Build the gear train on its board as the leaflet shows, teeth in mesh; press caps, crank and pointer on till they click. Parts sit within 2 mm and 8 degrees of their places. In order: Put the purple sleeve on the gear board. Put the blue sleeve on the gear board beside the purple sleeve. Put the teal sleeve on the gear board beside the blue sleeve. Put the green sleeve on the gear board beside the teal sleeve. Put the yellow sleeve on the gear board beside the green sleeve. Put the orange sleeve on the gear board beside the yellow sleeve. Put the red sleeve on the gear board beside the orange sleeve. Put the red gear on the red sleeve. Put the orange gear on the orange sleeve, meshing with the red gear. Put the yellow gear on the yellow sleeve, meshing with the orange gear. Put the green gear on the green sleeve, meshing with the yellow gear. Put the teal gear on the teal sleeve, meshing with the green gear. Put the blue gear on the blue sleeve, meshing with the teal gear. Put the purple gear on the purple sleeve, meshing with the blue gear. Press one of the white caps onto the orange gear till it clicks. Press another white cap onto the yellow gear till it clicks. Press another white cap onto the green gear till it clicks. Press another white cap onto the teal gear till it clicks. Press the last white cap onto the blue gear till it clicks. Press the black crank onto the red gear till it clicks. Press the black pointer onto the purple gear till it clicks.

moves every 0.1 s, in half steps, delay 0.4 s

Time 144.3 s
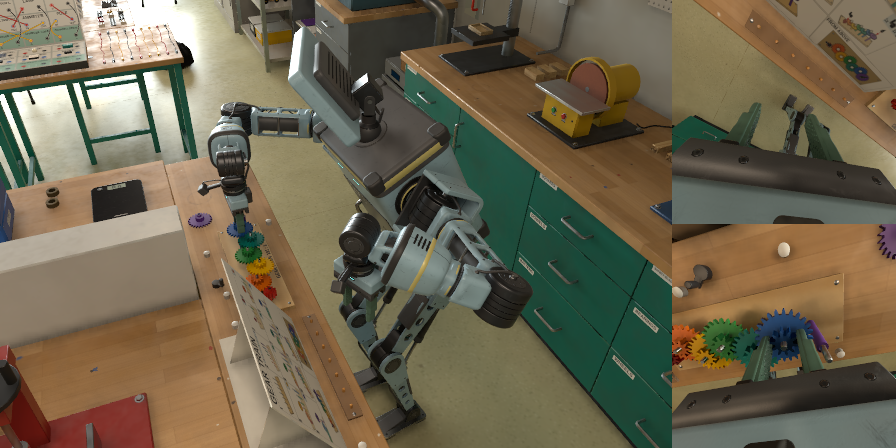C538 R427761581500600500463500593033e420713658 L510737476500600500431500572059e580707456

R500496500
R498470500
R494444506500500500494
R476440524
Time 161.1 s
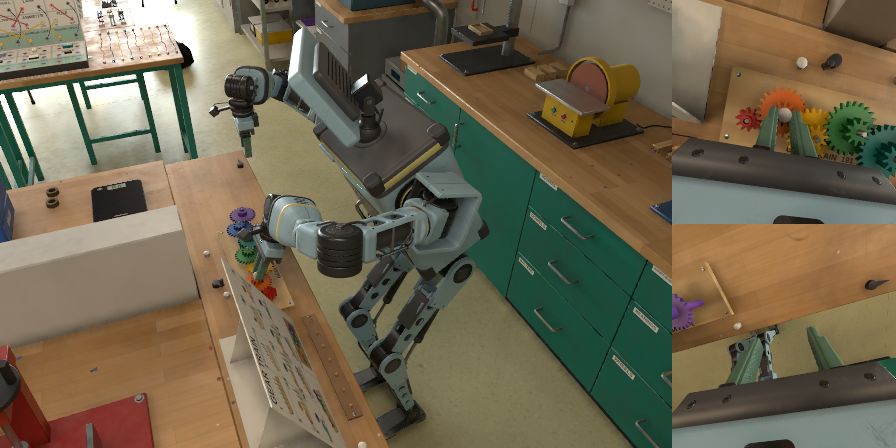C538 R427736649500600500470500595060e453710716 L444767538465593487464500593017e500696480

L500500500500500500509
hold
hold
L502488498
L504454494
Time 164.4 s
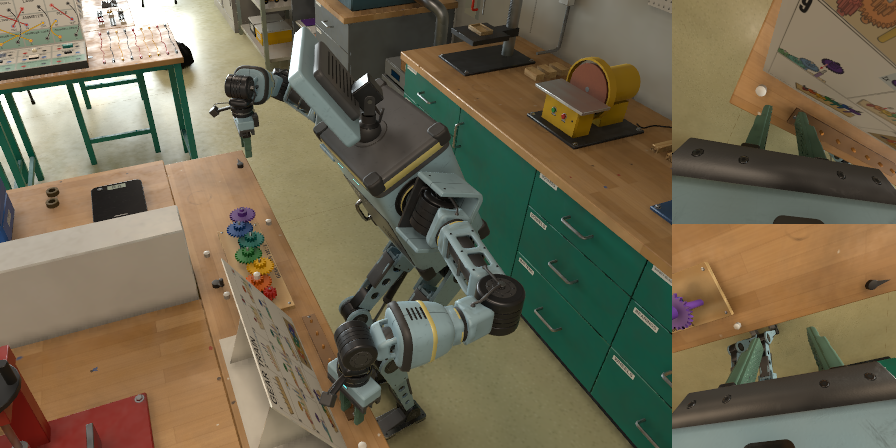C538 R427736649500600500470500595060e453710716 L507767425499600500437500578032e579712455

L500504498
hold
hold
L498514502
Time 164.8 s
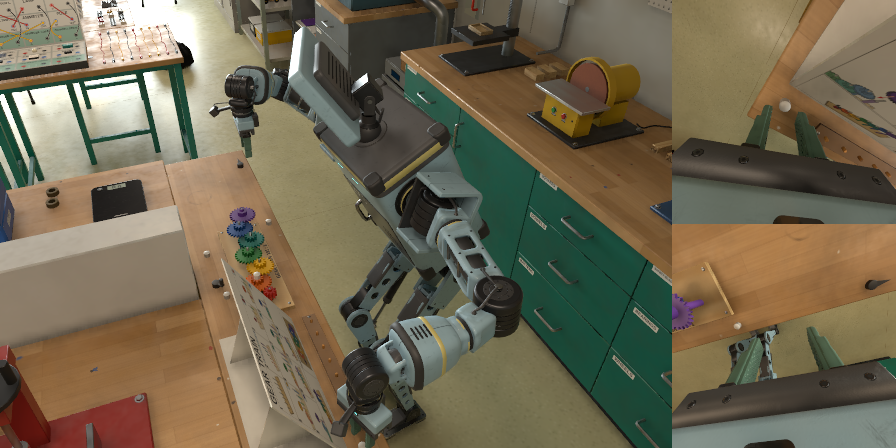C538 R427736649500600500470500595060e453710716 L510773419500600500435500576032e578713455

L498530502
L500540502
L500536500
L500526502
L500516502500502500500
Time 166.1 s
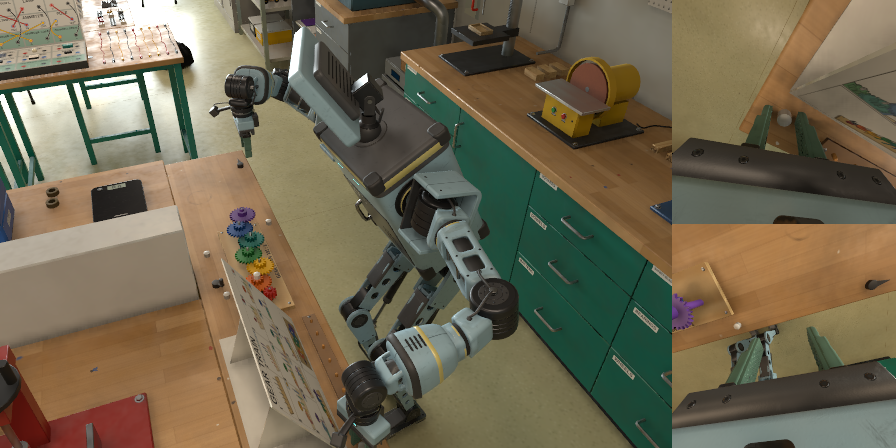C538 R427736649500600500470500595060e453710716 L510782420500600500436500577030e577714455

hold
L496474510
L488450522
L474446550500504500500
L460454578502506498500
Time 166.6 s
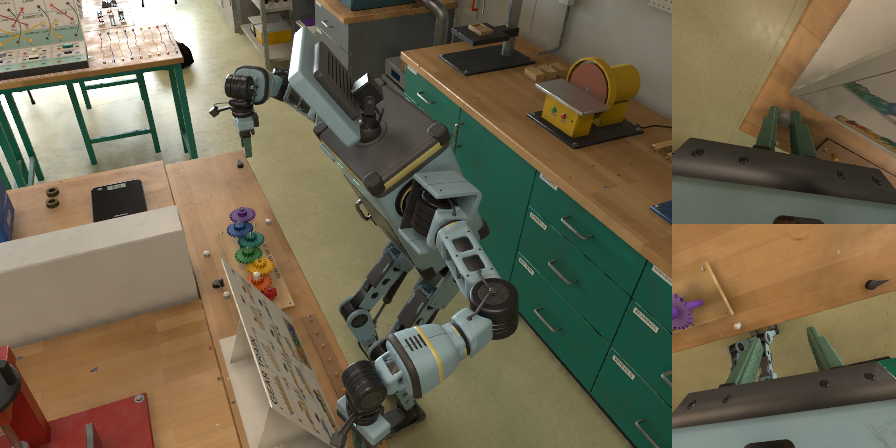C538 R427736649500600500470500595060e453710716 L510782420500600500436500577017e577714455

L454468594502508498500
Re500502500 L450478598502508500500e476484496
L450486600500508500500e468482492
L448488602500508500500e460482496
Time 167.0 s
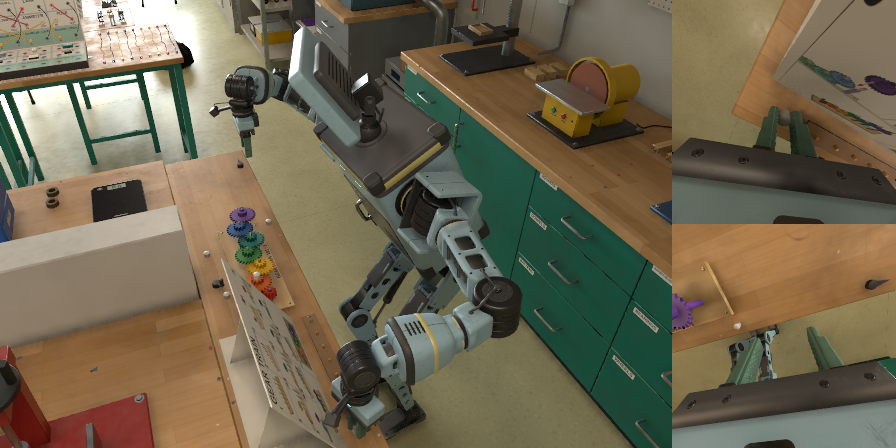C538 R427736649500600500470500595060e453710716 L504772430500600500438500578017e578713455

L450492604502508500500e452484496
L448488602502506500500e446480496
L450488600502506500500e438478498
L450488602500508500500e428474502
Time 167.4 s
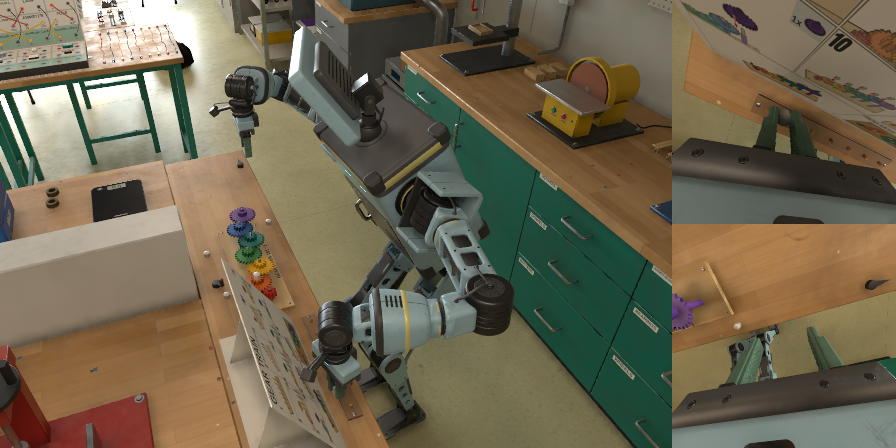C538 R427736649500600500470500595060e453710716 L494768451500600499443501582017e571709454

L450488600500508500500e422472506
L450488600502508500500
L448488600502508502500
L450490600502508502500
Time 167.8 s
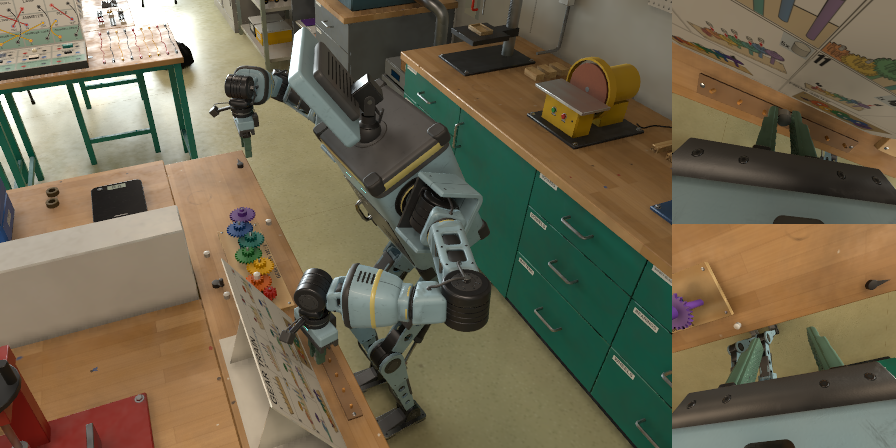C538 R427736649500600500470500595060e452711716 L483766473500600499447501585017e557705454

L450490600500508500500e410474528
L448488602500508500500
L448488602500506500500
L450490600502506500500
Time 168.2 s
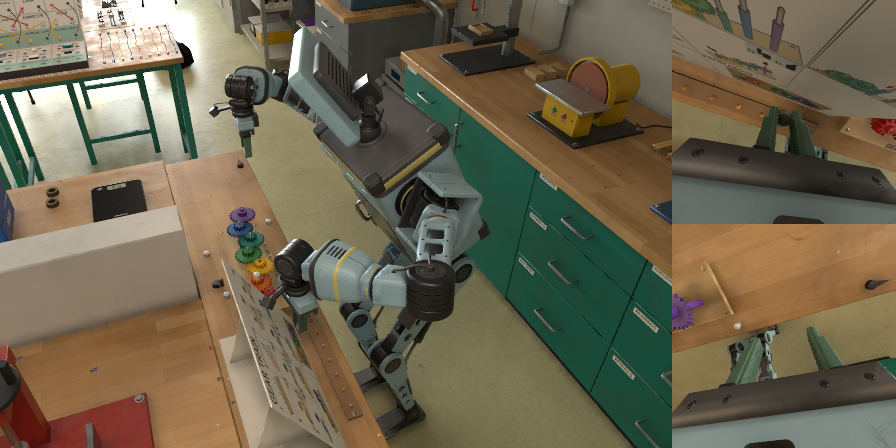C538 R427736649500600500470500595060e452711716 L472763495500600500452500588017e539700457

L450490600502508502500e414480556
L448488600500508502500
L450488600500508500500
L452490600500508500500
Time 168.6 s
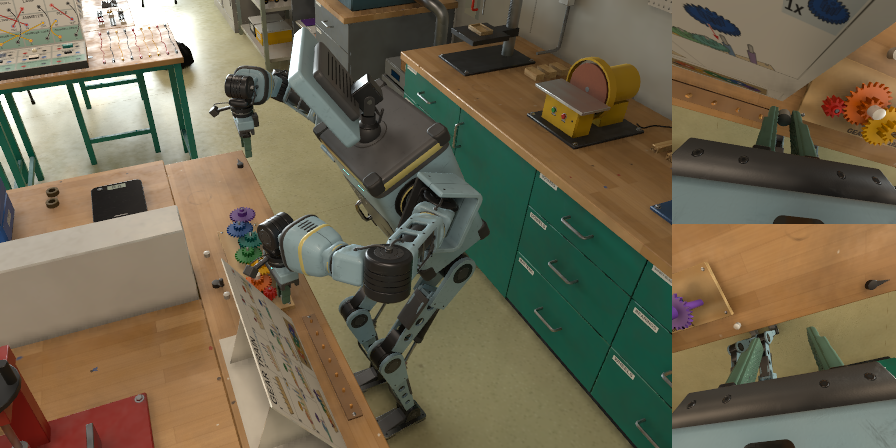C538 R427736649500600500470500595060e452711716 L461761517501600500457500590017e519696466

L454494590500508502500
L460500576500506502500e450498560
L474508552e466500544
L484514532502502500500e480508524
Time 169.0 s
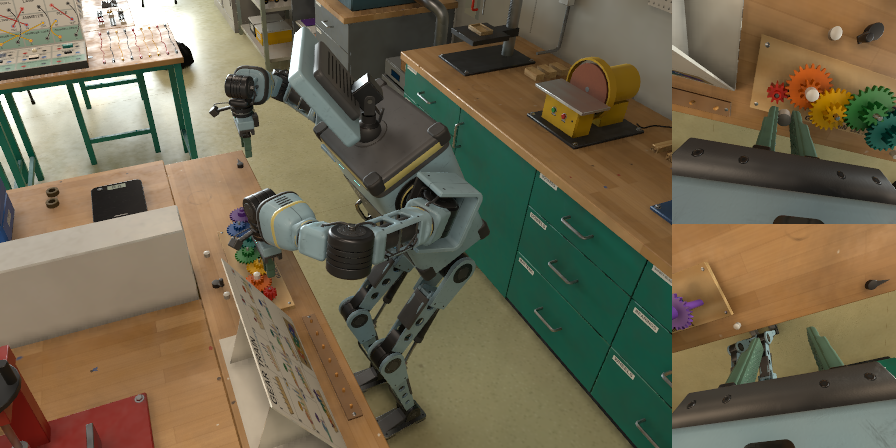C538 R427736649500600500470500595060e452710716 L452759536501600500462500592017e505693476

L492510514e490504512
Le498502502
hold
hold
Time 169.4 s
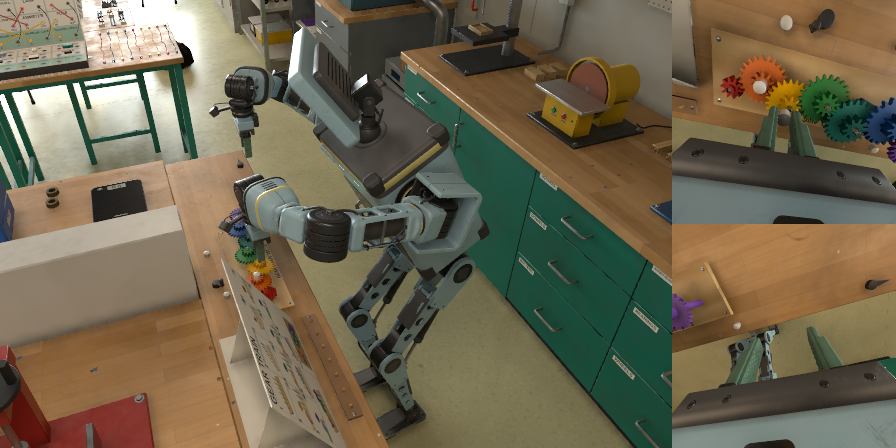C538 R427736649500600500470500595060e452711716 L445760551500600500465500594017e492694491

L500500500
L500504498
L502506498
L502508500
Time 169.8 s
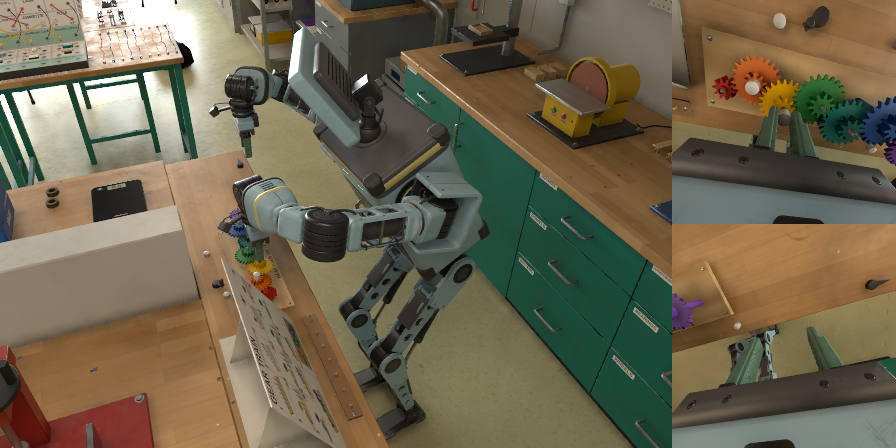C538 R427736649500600500470500595060e452711716 L444760551500600501465499594017e492694491

L500510500
L500512500
L500510500
L500510500
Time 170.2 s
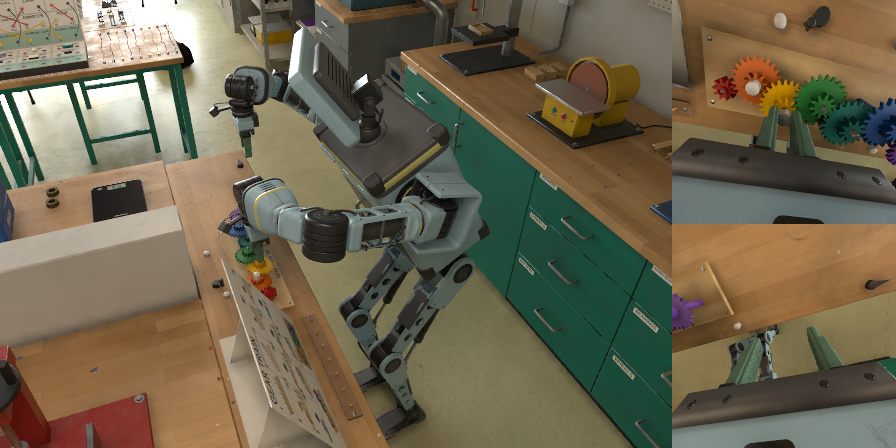C538 R427736649500600500470500595060e452711716 L445761551500600501465499594017e492694491

L500510500
L500510500
L500510500
L500514500
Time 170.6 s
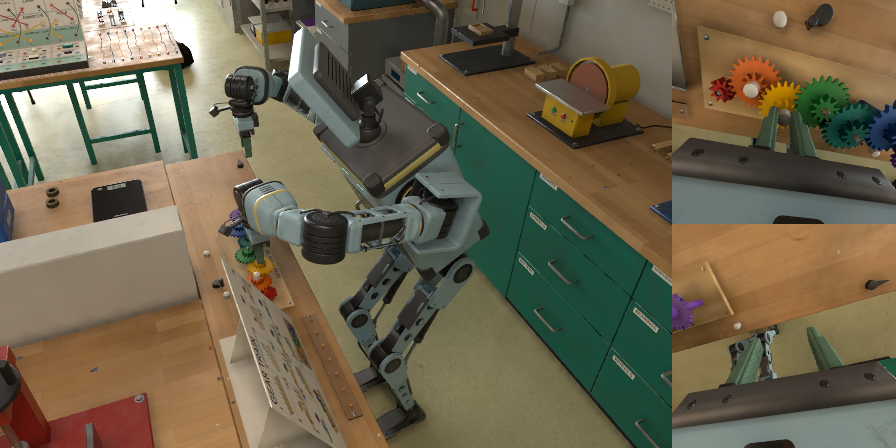C538 R427736649500600500470500595060e452711716 L444764551500600501465499594017e491696491

L500518500
hold
hold
L502514500
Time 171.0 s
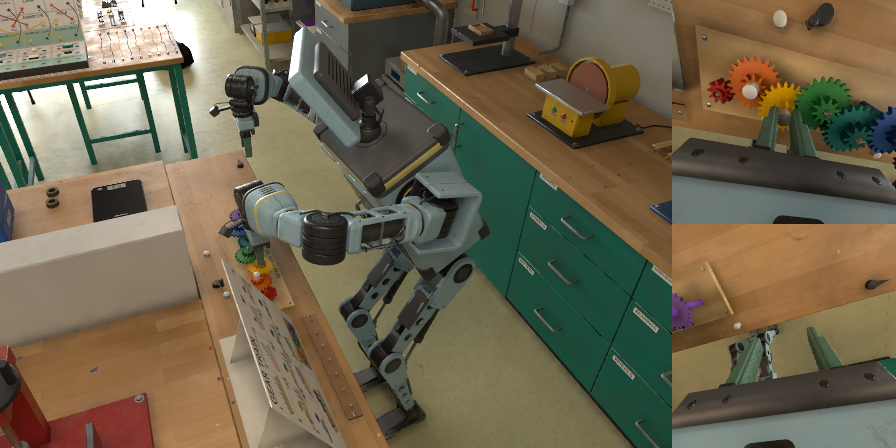C538 R427736649500600500470500595060e452711716 L444765551500600500465499594017e491696491

L502510500
L502506500
L502502500
L502500500
L502496500
hold
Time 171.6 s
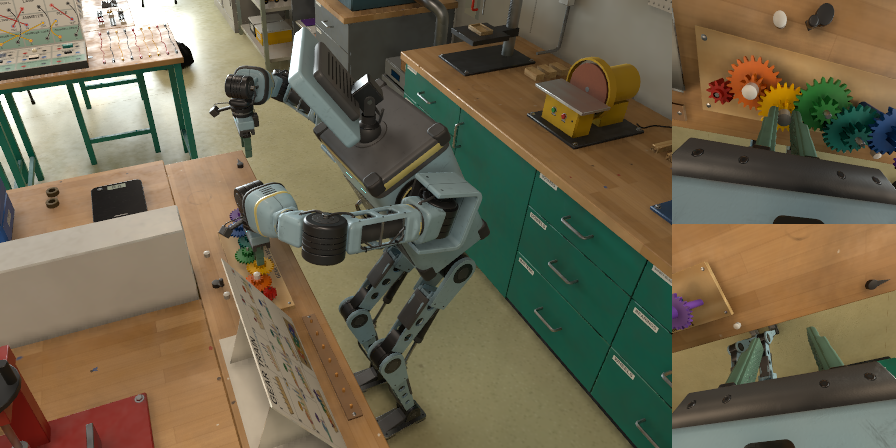C538 R427736649500600500470500595060e452711716 L444765551500600501465499594017e491696491

hold
L500500500
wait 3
R498494476500504500472 L502500500500500500510
R498490450500508500500 L502494500500500500509
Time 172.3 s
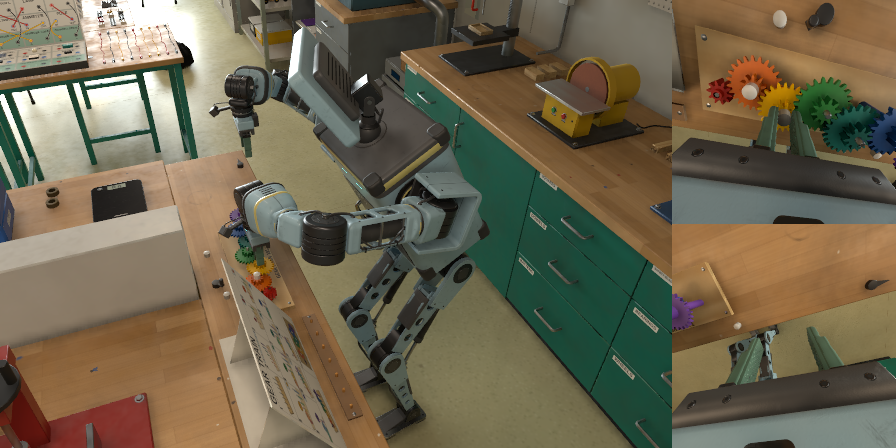C538 R427736649500600500470500595060e452711716 L444765551500600501465499594017e491696491

R496500422500512500500 L504464494
R494514402500516500500 L510430488500500500534
R496520394500520500500 L526416470
R496522392500520500500e436490410 L544422450
R496522390500518500500 L560438432e570466440
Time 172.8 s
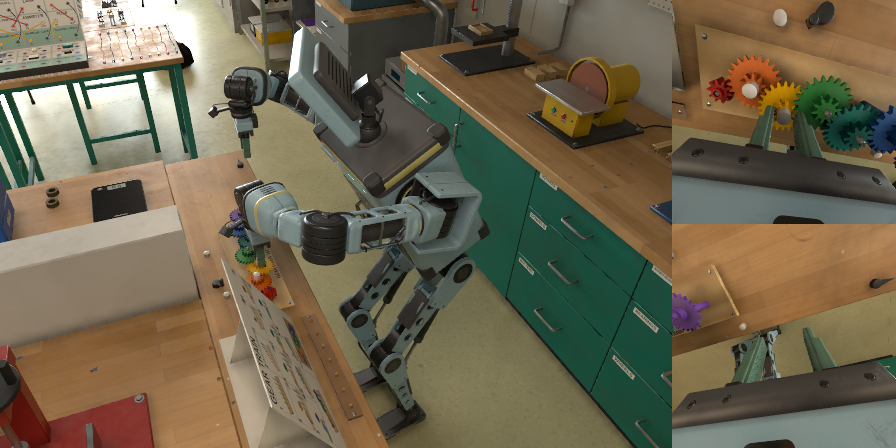C538 R426735642500600500474500596035e444710708 L445763551500600500465500594026e492695490

R496522390498518500500 L568456422
R494522392498518500500e462482412 L572472418
R494522392500518500500e468476408 L574480418
R494520392500518500500 L576488416
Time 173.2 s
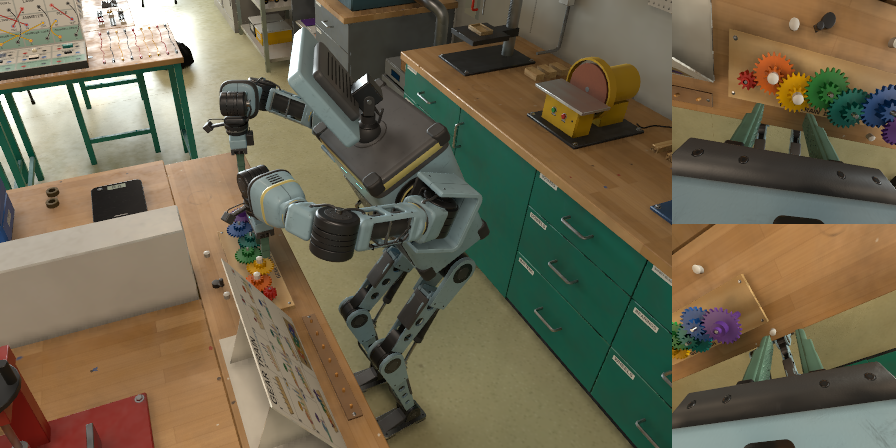C538 R425740619500600501487499599032e430708689 L452747543499600500465500594060e503687481

R496524392498518500500 L576494414
R494522392498518500500 L574492414
R494524394500518500500 L574494416e608524458
R494522392498520500500 L574494416e610528466
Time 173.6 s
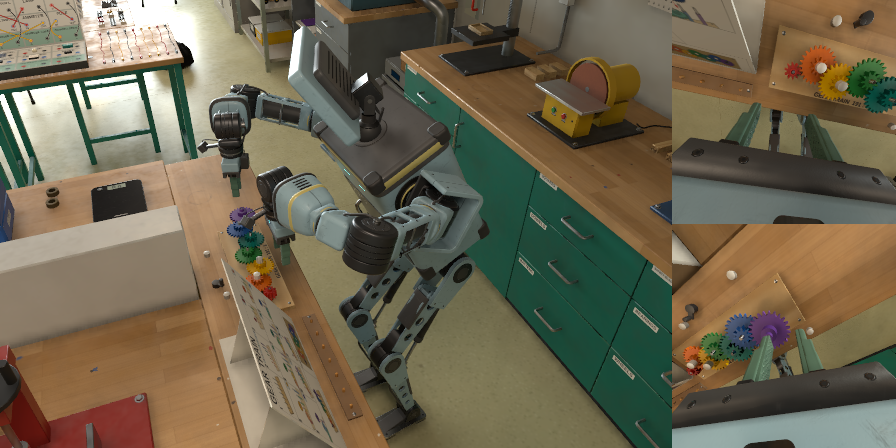C538 R424745596500600501501499600032e423705668 L467741526499600500465500594060e523687467

R494522392498520502500 L574494416e610532474
R494526394498518502500 L574492416e608538482
R494534396498516500500 L574494416e606542490
R494542398498516500500 L572494418e600544498
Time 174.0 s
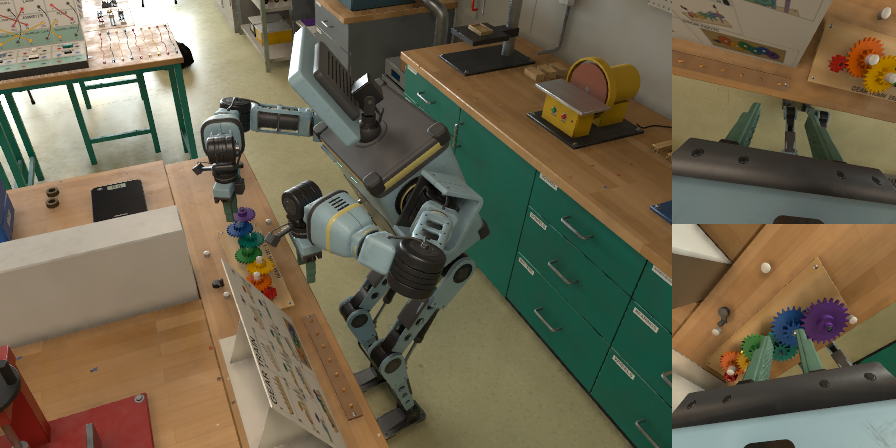C538 R423750572501600501515499599032e420707646 L483739507499600500465500594060e546693457

R494552406500516502500 L568494422e590544504
R494562424500514500500 L558496434e572536508
R494568444498510500500 L544496448
R494562468 L524498472
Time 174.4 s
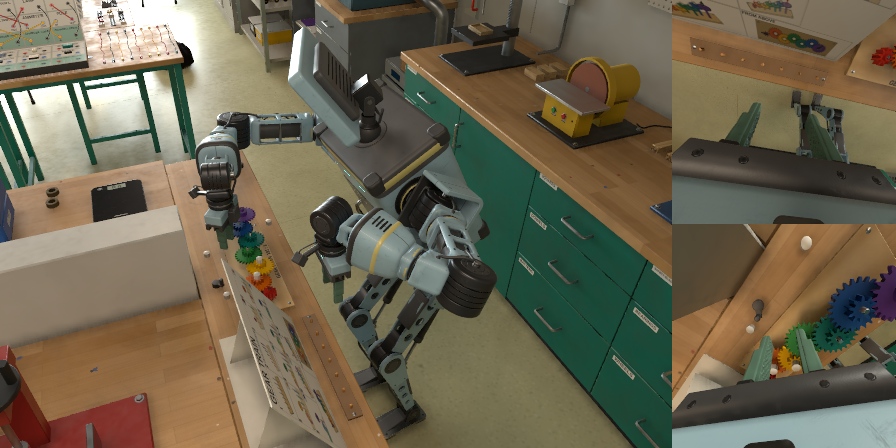C538 R422756550501600500528500596032e424709624 L499738489499600500465500594060e569701455

R496546486498502502500
R498524496
R498508500
hold
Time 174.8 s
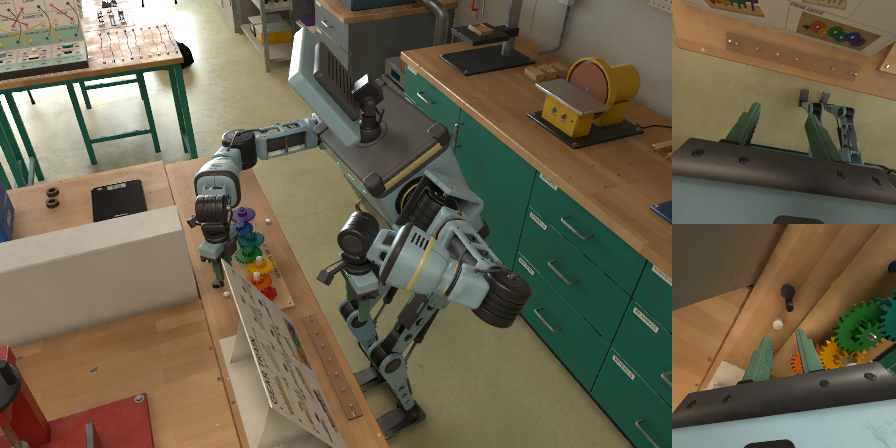C538 R422769535501600500537499593032e429716611 L510737476500600500465500594060e581708456

hold
R502516500
R502534500
R502542500
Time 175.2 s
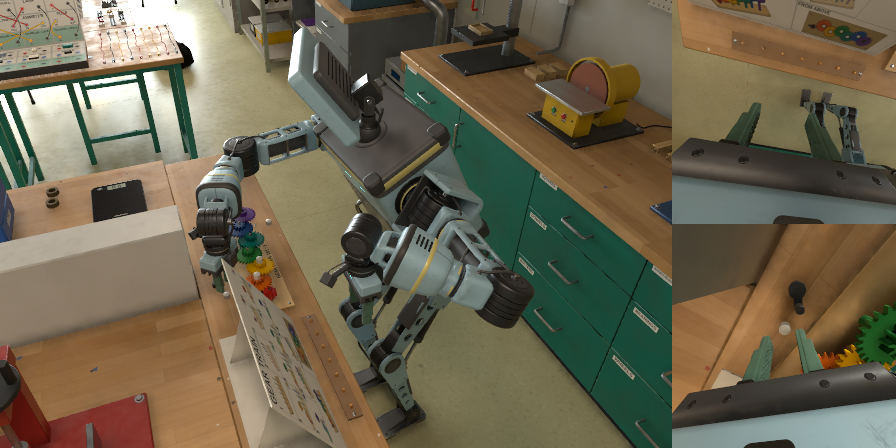C538 R421774534500600500537500593032e430717611 L511737476500600500465500594060e581707456

R500538500
R500528500
R500518500
R500508500
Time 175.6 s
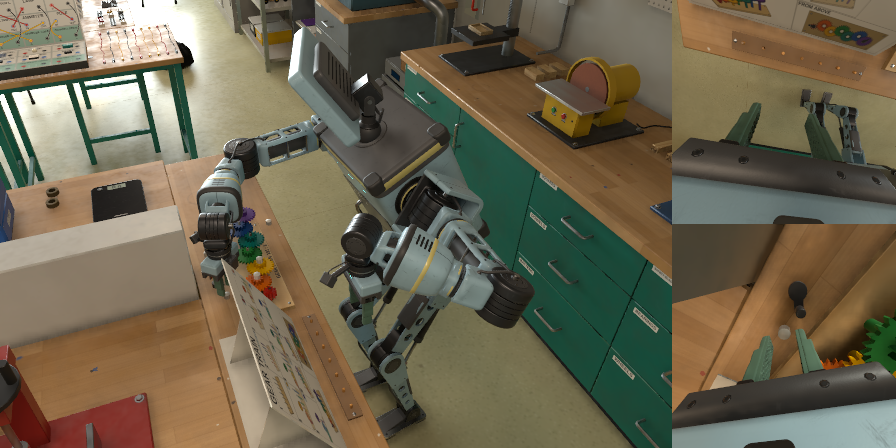C538 R422780534500600500537500593032e430720611 L511737476500600500465500594060e581707456

hold
hold
R500500500500500500476
hold
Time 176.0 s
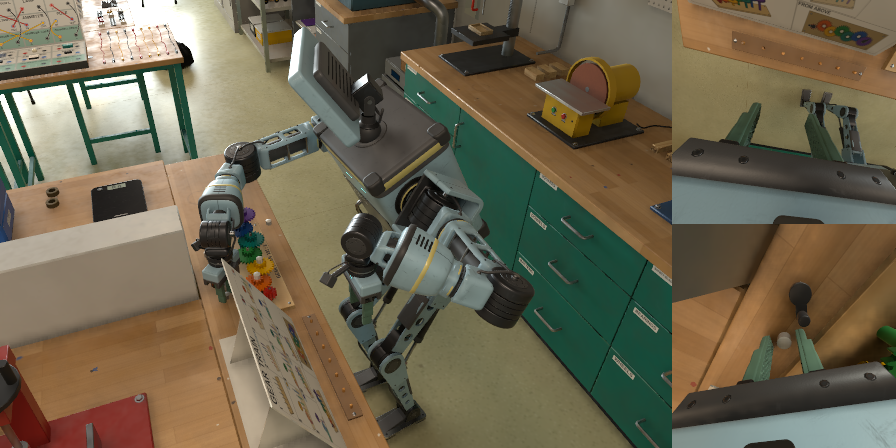C538 R422784534500600500537500593032e430722611 L511737476500600500465500594060e581707456

hold
hold
hold
hold
R502478502
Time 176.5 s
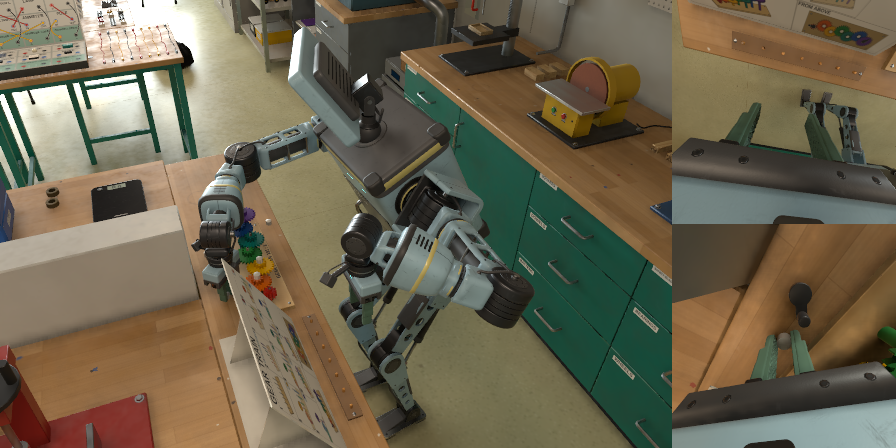C538 R422784534500600500537500593017e430723611 L511737476500600500465500594060e581707456

R504452506500496500500
R510430518500486500500
R518424534502474500500
R524426548502462500500
R530432560500452500500
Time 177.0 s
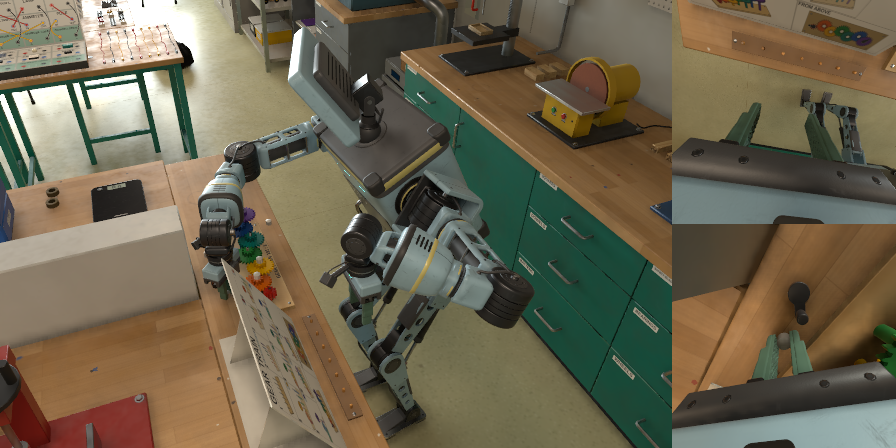C538 R422781534500600500537500593017e430722611 L511737476500600500465500594060e581707456

R534446568500446498500
R536454570502446500500
R534466564502450500500
R528476554502456500500e490486548
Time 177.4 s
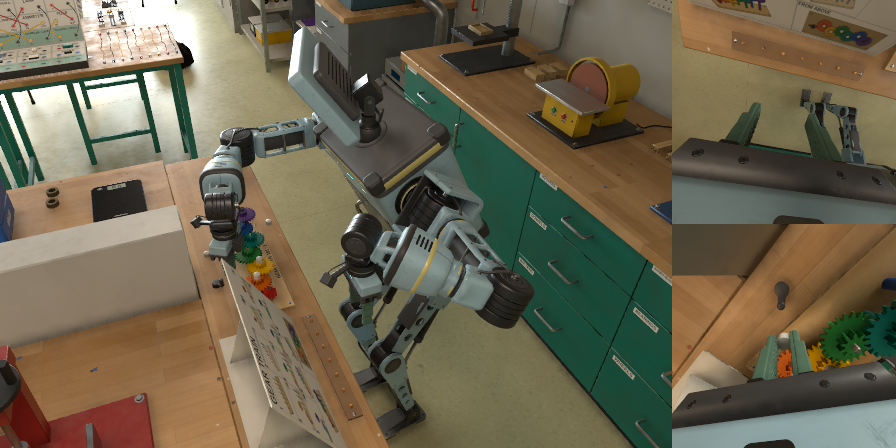C538 R427763544499600499510501599017e425712621 L511737476500600500465500594060e581707456

R520492538502468498500e494490532
R512504522502482498500
R506508510
R502504504500498500500
